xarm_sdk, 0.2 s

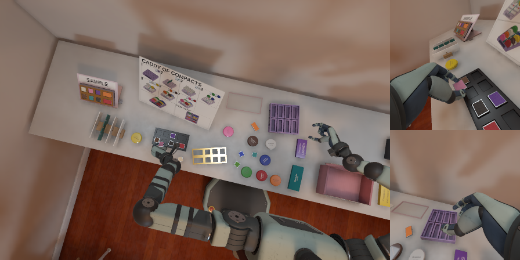R 507 -94 236, 10 66 -75, 99 -16 -1, 28, tips 13 11 104, 13 68 105, 5 36 63, -8 34 55. L 306 582 60, 46 3 -89, 5 -100 -1, 12, tips 14 -22 104, 13 -56 105, 6 -37 53, -9 -36 47. Base. Camera 278 388 1239, 12 3 -99, 22 -98 -1
right.set_servo_cartesian([506.7, -93.6, 235.9, -179.0, -41.8, 79.9])
right.set_gripper_position(298)
right.move_thumb(12.7, 11.2, 104.3)
right.move_index(12.7, 67.6, 105.3)
right.move_middle(5.5, 36.4, 62.6)
right.move_ring(-8.5, 34.1, 55.2)
left.set_servo_cartesian([306.4, 582.1, 59.9, -179.7, -27.2, 2.8])
left.set_gripper_position(124)
left.move_thumb(13.8, -22.1, 103.9)
left.move_index(12.6, -55.6, 104.8)
left.move_middle(5.5, -37.4, 52.7)
left.move_ring(-8.6, -35.7, 47.0)
base.move(0.0, 0.0, 0.0)

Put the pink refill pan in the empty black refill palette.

right.set_servo_cartesian([507.5, -92.8, 235.4, -178.9, -41.8, 79.9])
right.set_gripper_position(300)
right.move_thumb(12.6, 11.3, 104.2)
right.move_index(12.7, 67.4, 105.3)
right.move_middle(5.4, 36.4, 62.7)
right.move_ring(-8.5, 34.1, 55.3)
left.set_servo_cartesian([346.5, 580.5, 62.0, -179.5, -19.9, 0.8])
left.set_gripper_position(0)
left.move_thumb(14.7, -33.5, 100.9)
left.move_index(14.3, -44.9, 101.7)
left.move_middle(5.5, -37.5, 52.6)
left.move_ring(-8.6, -36.0, 46.4)
base.move(0.1, -0.1, 0.0)
